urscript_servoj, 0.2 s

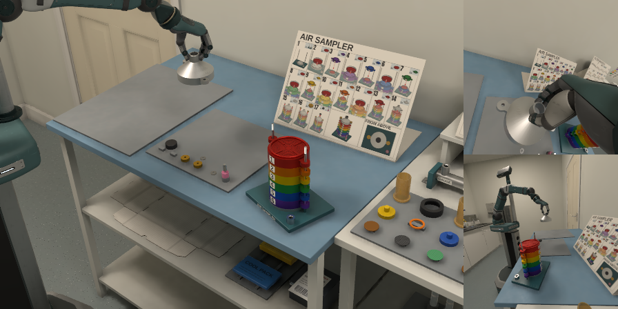R joints -82 33 73 36 14, 129 687 301, -14 5 -99, 32 95 0, 21, tips 15 27 124, 21 64 125, 4 64 125. Torso joints 670. Base. Camera 1631 -66 1085, -72 41 -56, 53 85 -6
servoj([-1.4384, 0.5834, 1.2662, 0.6296, 0.2399])
rq_move(199)
set_thumb([0.015, 0.027, 0.124])
set_index([0.021, 0.064, 0.125])
set_middle([0.004, 0.064, 0.125])
set_torso([0.670])
set_base([0.000, 0.000, 0.0000])

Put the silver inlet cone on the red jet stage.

servoj([-1.4368, 0.5830, 1.2658, 0.6304, 0.2393])
rq_move(238)
set_thumb([0.017, 0.052, 0.116])
set_index([0.020, 0.048, 0.119])
set_middle([0.004, 0.054, 0.121])
set_base([0.057, 0.000, 0.0142])
